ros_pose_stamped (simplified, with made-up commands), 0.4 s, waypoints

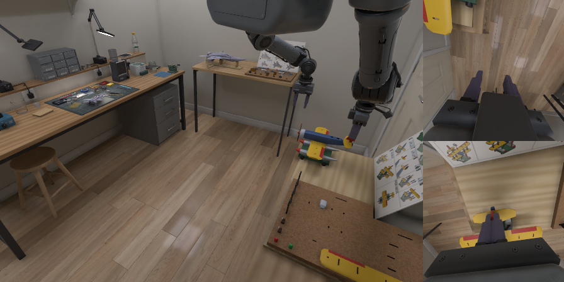R 530 -72 989, 0 1 -100, -85 -53 0, 4. L 564 274 991, 0 0 -100, -53 85 0, 48. Base. Camera -459 -547 1534, 41 73 -55, 87 -49 1
right_pose: {position: {x: 0.5298, y: -0.0715, z: 0.9886}, orientation: {x: -0.876, y: 0.483, z: 0.002, w: 0.002}}
right_gripper: {position: 0.0039}
left_pose: {position: {x: 0.5645, y: 0.2738, z: 0.9907}, orientation: {x: -0.274, y: 0.962, z: 0.001, w: 0.001}}
left_gripper: {position: 0.0477}
base: {forward: 0.0000, left: 0.0000, turn_left: 0.000}

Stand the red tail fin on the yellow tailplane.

right_pose: {position: {x: 0.5299, y: -0.0717, z: 0.9783}, orientation: {x: -0.876, y: 0.483, z: 0.002, w: 0.002}}
right_gripper: {position: 0.0002}
left_pose: {position: {x: 0.5642, y: 0.2736, z: 0.9906}, orientation: {x: -0.274, y: 0.962, z: 0.001, w: 0.001}}
base: {forward: 0.0000, left: 0.0001, turn_left: 0.000}
